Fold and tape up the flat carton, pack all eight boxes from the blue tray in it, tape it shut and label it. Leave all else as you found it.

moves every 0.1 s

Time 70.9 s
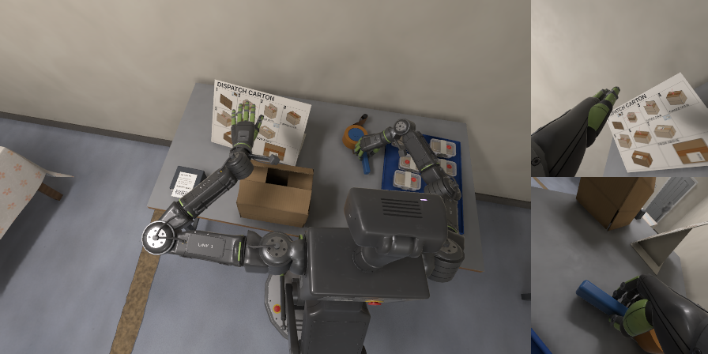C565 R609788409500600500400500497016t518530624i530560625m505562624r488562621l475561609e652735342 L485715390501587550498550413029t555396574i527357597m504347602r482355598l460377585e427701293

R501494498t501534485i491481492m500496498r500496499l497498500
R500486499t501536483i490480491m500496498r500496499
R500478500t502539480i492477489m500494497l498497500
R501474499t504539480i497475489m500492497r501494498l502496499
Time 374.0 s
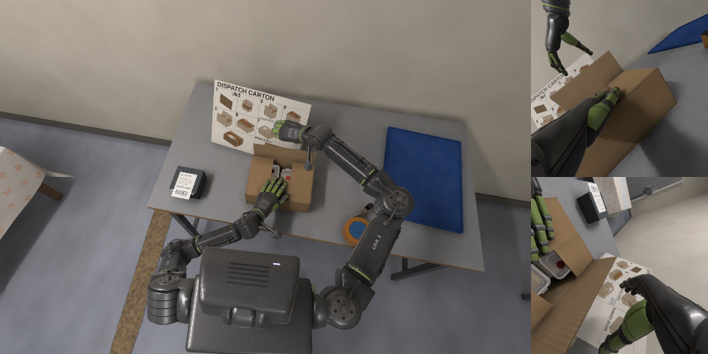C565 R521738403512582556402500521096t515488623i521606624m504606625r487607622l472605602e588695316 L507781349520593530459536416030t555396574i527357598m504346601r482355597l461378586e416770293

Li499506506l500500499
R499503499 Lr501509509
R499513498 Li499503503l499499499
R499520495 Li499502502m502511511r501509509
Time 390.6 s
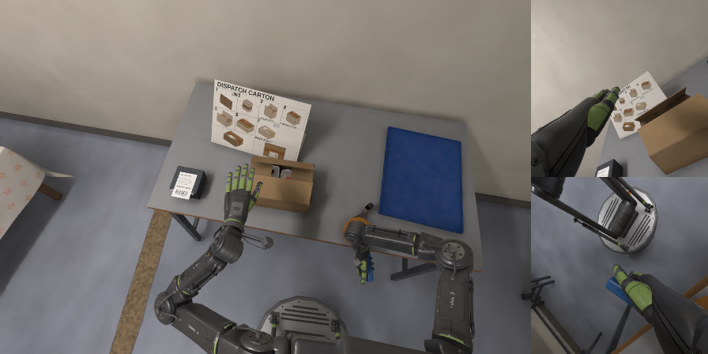C565 R607789285587533464457588478000t565596579i523581605m505571604r488566598l469564589e632712282 L483720331506587550490550414029t555396574i527357597m505347602r483355598l460377585e429739251

Rm500489490r500489490
Rm500490490r500491490
Rm500491489r500492489
Rm500493489r500494489
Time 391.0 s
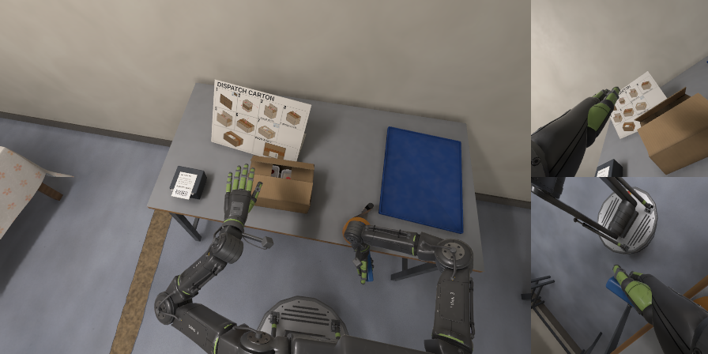C565 R607789284587533464457588478000t565596579i523581605m505559592r487554585l468568591e632712282 L483720331506587550490550414029t555396574i527357597m505347602r483355598l460377585e429739251

Ri500497498m500497495r501495492l500498498
Rt499500500i500493495r500499499l501495496
Rt497501500i500493495m500499498r500499498l501495496
Rt496502500i500493496r500499498l501496497
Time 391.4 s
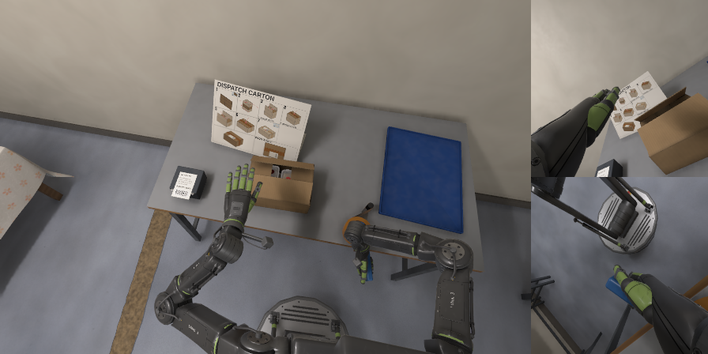C565 R607789285587534464457588478000t563596579i523574600m505556587r488552581l469563587e632712282 L483720331506587550490550414029t555396574i527357597m505347602r483355598l460377585e429739251

Rt495502499i500493496m500498496l501496497
Rt495502499i500493496m500498496r500499497l500496497
Ri499494496m500498496r500499497l500496497
Rt499500500m500498496r500499497
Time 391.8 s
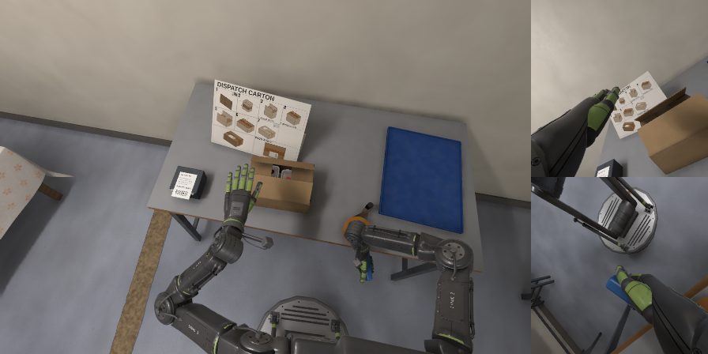C565 R607789284587534464457588478000t558599578i522567597m505553584r488550578l469558583e632712282 L483720331506587550490550414029t555396574i527357597m505347602r483355598l460377585e429739251

Rt503499501i500496497m500498496r500499497
Rt506497502i500496497r500499497l500498499
Ri500496497m500498496r500499497
Ri500496497r500499497
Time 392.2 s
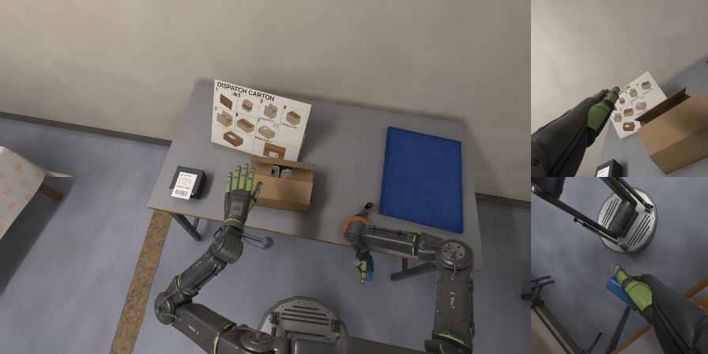C565 R607789284587534464457588478000t563597579i522564595m505551583r488548577l469556582e632712282 L483720331506587550490550414029t555396574i527357597m505347602r483355598l460377585e429739251

Ri500496497m500498496r500499497l501499499
Rl501499499
hold
Ri500497498r500499498l500499499
R501499499m500499497
R502499499l500499499
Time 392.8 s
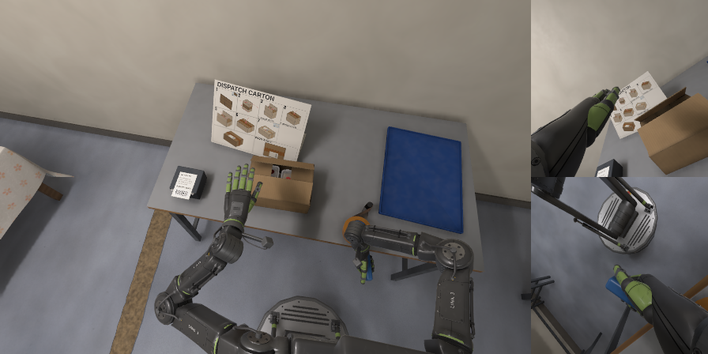C565 R607789284587534464457588478000t564596579i522561594m505550582r488547576l470555581e632712281 L483720331506587550490550414029t555396574i527357597m505347602r483355598l460377585e429739251

Ri500497498r500499497
Ri500496496r500500498l500498498
Rr500500497l500498498
Ri500496495m500499496l500498497
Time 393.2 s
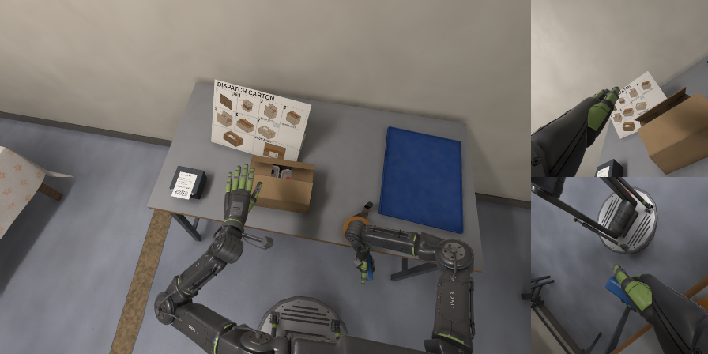C565 R607789284587534465457588478000t564596579i522559592m505550582r488546576l470553579e632712281 L483720331506587550490550414029t555396574i527357597m505347602r483355598l460377585e429739251

R494494501498505503500i500496495l500498498
R482484503494512508500i500497497r500499497e497497502
R473477506491517512500i499497496m500499496l500499499
R470475507491518513500m500499496
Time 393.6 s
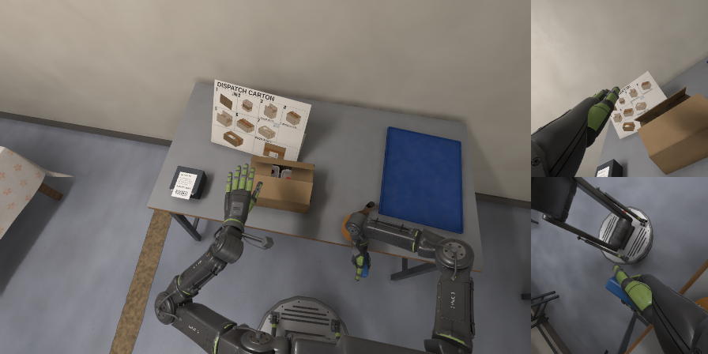C565 R600784285577538449445581478000t564596579i522556590m505549581r488546575l470552577e632712282 L483720331506587550490550414029t555396574i527357597m505347602r483355598l460377585e429739252

R472475508492519513500i500497496r500499496l501499499
R473475510493519514500i501497496m500499496l501499499
R475476513495520515500
R476477514496520514500m500499495l500499499
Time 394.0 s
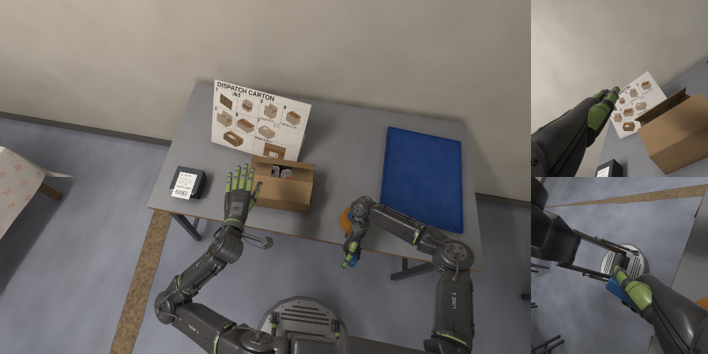C565 R586774290551544426425565487000t564596579i522554588m505548581r488545575l471551576e632713281 L483720331506587550490550414029t555396574i527357597m505347602r483355598l460377585e429739252

R478478515496520514500i500497496
R480478518497520514500m500499495l500499499e505502497
R483478520498520514500e506500497
R485479520498520514500l500499499e507502497
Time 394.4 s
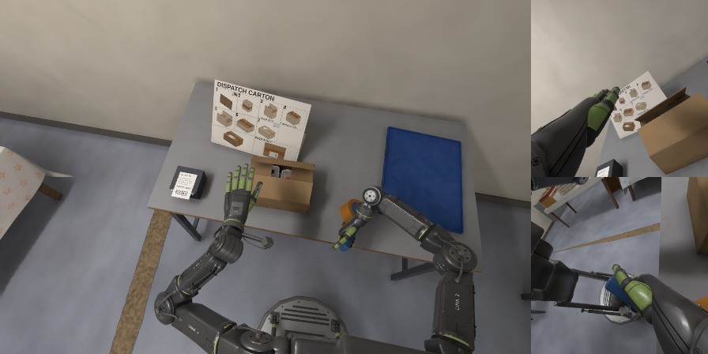C565 R576764297517546413413548508000t566595579i522553588m505547580r488545575l471551576e634714280 L483720331506587550490550414029t555396574i527357597m505347602r483355598l460377585e429739251

R488480520499521513500m500499495
R491480522499521513500
R494480523500521513500l500499499
R496480522500521513500e515512489
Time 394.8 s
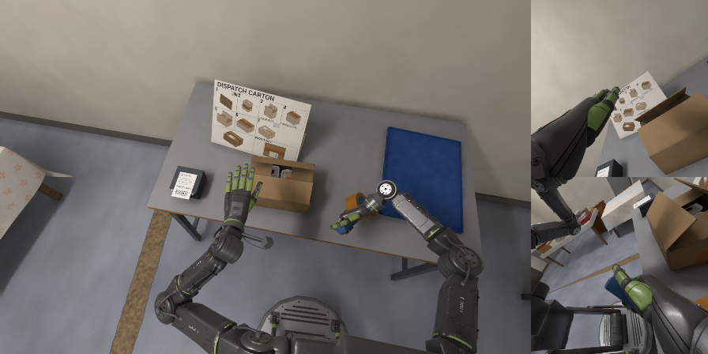C565 R570756307480543412411531535000t566595579i522553588m505547580r488545575l471550576e639717278 L483720331506587550490550414029t555396574i527357597m505347602r483355598l460377585e429739252

R499480521501521513500m500499495e516516488
R502481522502521512500l500499498e516517486
R505481521502521512500e517517484
R507481520503521512500e517517482
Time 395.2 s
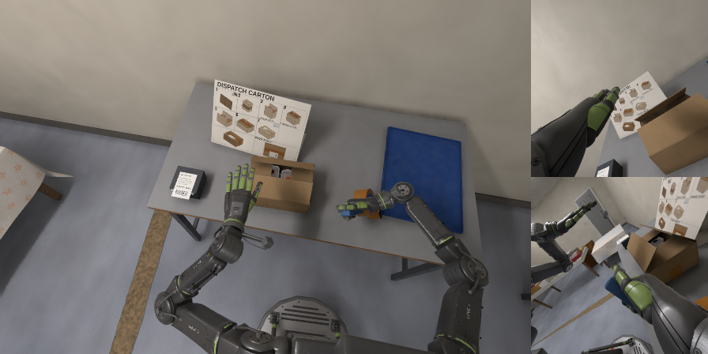C565 R569748318446535423422514561000t566595579i522553588m505547580r488545575l471550575e646725271 L483720331506587550490550414029t555396574i527357597m505347602r483355598l460377585e429739251

R509482518503521512500e517517481
R511483517504521511500e516518479
R514483517504521511500
R516480517504522511500e515515478
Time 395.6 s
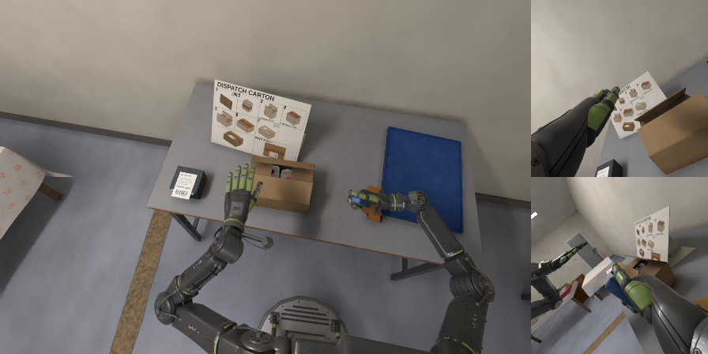C565 R572741327419525446444499583000t566595579i522553588m505547580r488544575l471549575e653732262 L483720331506587550490550414029t555396574i527357597m505347602r483355598l460377585e429739251

R514477513503519509500e512512481
R509472507503514506500
R505475503503509503500
R502487501
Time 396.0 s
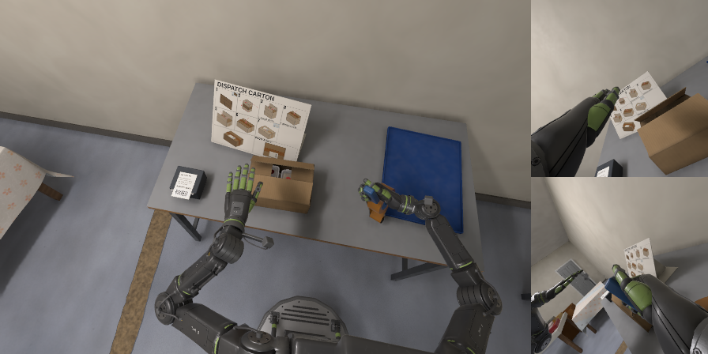C565 R576730332407516466465490593000t566595579i522553588m505547580r488544575l471549575e657735256 L483720331506587550490550414029t555396574i527357597m505347602r483355598l460377585e429739251

hold
hold
hold
hold
R500498498501500498500
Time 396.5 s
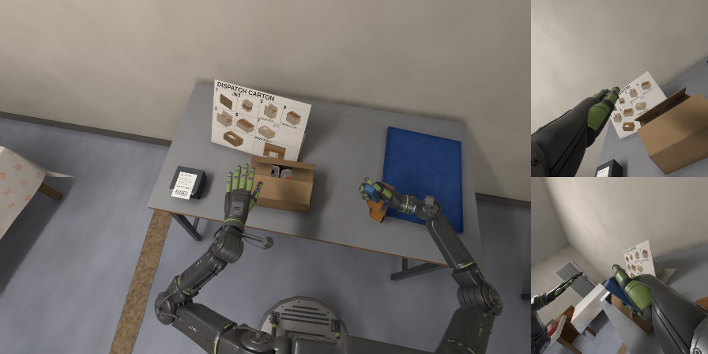C565 R576730333407516467465490593000t566595579i522553588m505547580r488544575l471549575e657735256 L483720331506587550490550414029t555396574i527357597m505347602r483355598l460377585e429739251

R499498497
hold
R500499498501500498500
hold
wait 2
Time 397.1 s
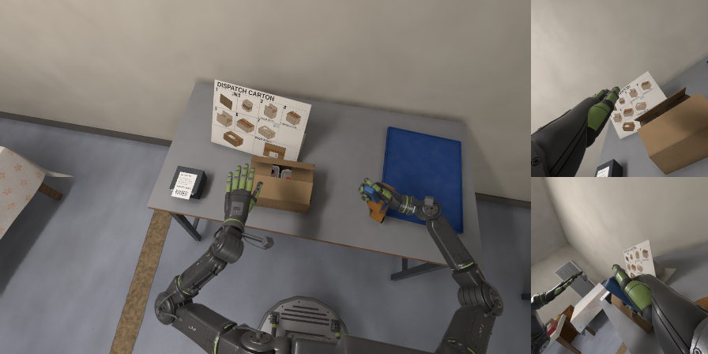C565 R576730332407516467465490593000t566595579i522553588m505547580r488544575l471549575e658735255 L483720331506587550490550414029t555396574i527357597m505347602r483355598l460377585e429739251

Re495508501
Re489518500
Re486521500
Re484520501
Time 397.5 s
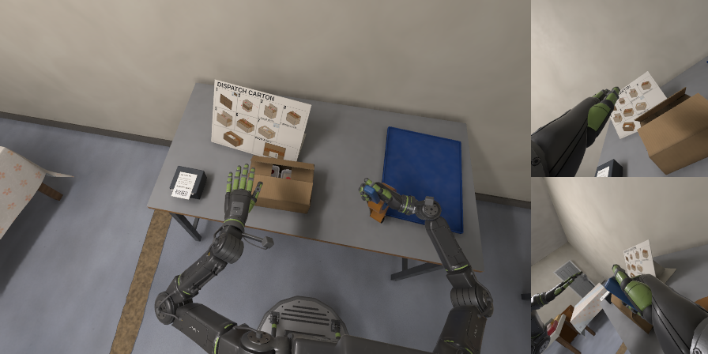C565 R576730332407516467465490593000t566595579i522553588m505547580r488544575l471549575e654742255 L483720331506587550490550414029t555396574i527357597m505347602r483355598l460377585e429739251

R500498499e482520501
Re480519502
Re478518502
Re476518503
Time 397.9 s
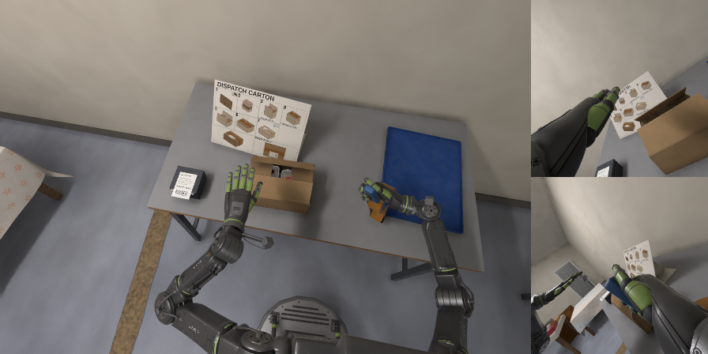C565 R576730332407516467465490593000t566595579i522553588m505547580r488544575l471549575e645751255 L483720331506587550490550414029t555396574i527357597m505347602r483355598l460377585e429739251

Re474517504
Re472515505
R500498499e476510504
hold
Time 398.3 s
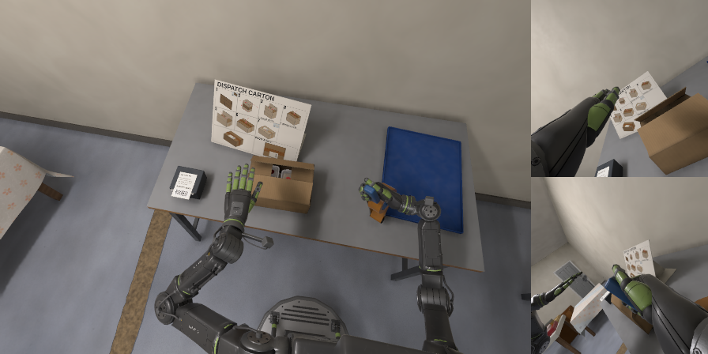C565 R576730332407516467465490593000t566595579i522553588m505547580r488544575l471549575e634758257 L483720331506587550490550414029t555396574i527357597m505347602r483355598l460377585e429739251

hold
hold
R502495499501500498500
R503479500501502499500
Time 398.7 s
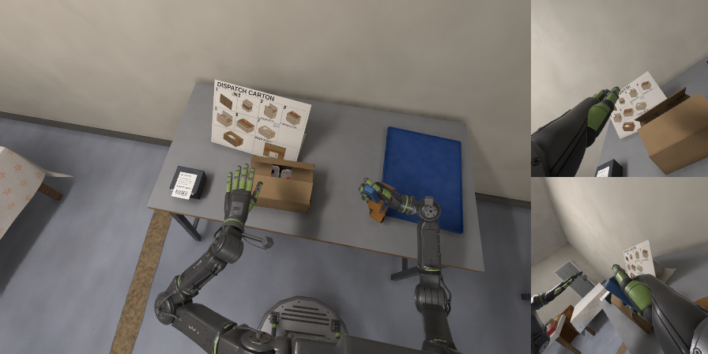C565 R576729332407516467465490593000t566595579i522553588m505547580r488544575l471549575e633758257 L483720331506587550490550414029t555396574i527357597m505347602r483355598l460377585e429739251

R505461501502505501500
R509452503503510503500
R513451506504515505500
R515452507504517507500
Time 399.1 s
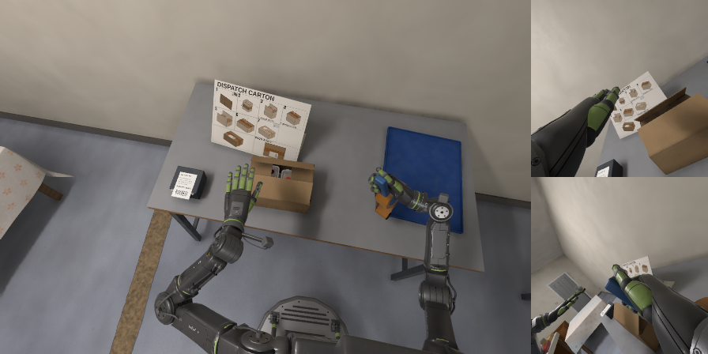C565 R579711335402511481480486597000t566595579i522553588m505547580r488544575l471549575e636755258 L483720331506587550490550414029t555396574i527357597m505347602r483355598l460377585e429739251

R515453507504518508500
R514454507504518507500
R514454507504517507500
R514453507504517507500
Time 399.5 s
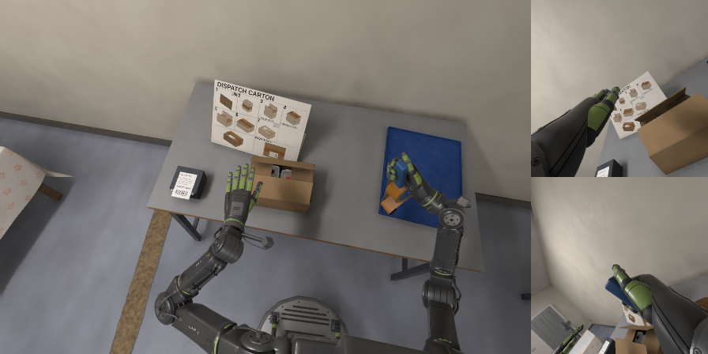C565 R586691340400499508508480598000t566595579i522553588m505547580r488544575l471549575e638753259 L483720331506587550490550414029t555396574i527357597m505347602r483355598l460377585e429739251

R513454507504517507500
R513454506504518507500
R513454507504518508500
R513453507504517508500
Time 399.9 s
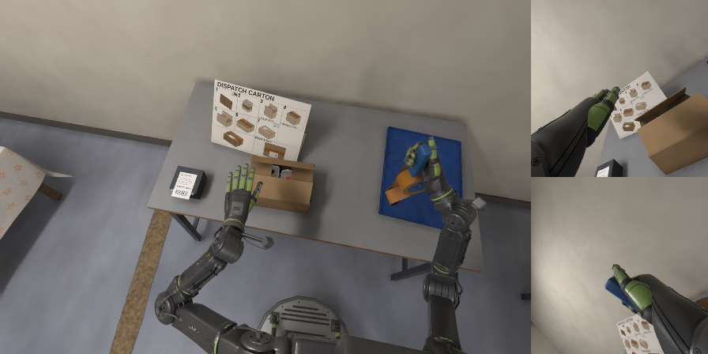C565 R592671344407486533535477591000t566595579i522553588m505547580r488544575l471549575e636748264 L483720331506587550490550414029t555396574i527357597m505347602r483355598l460377585e429739251

R511457507503516507500
R507473504501511504500
R502490500500504501500
hold
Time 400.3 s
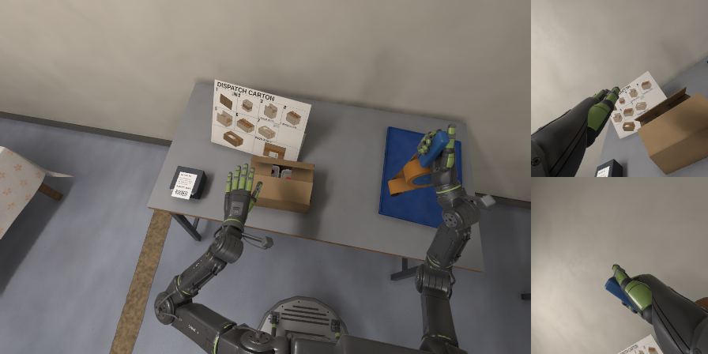C565 R595659347414478546551478583000t566595579i522553588m505547580r488544575l471549575e631744270 L483720331506587550490550414029t555396574i527357597m505347602r483355598l460377585e429739251

hold
hold
hold
B500502500
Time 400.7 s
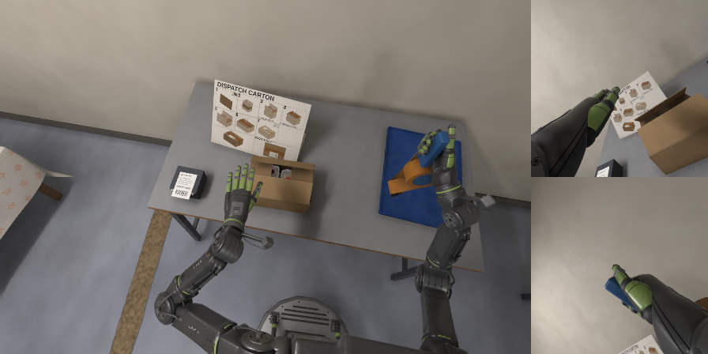C565 R595660347414477546551478583000t566595579i522553588m505547580r488544575l471549575e630745270 L483720331506587550490550414029t555396574i527357597m505347602r483355598l460377585e429739251

R500498499499500499500 B501507500
B503515499
R497498499 B505523498
B506531498
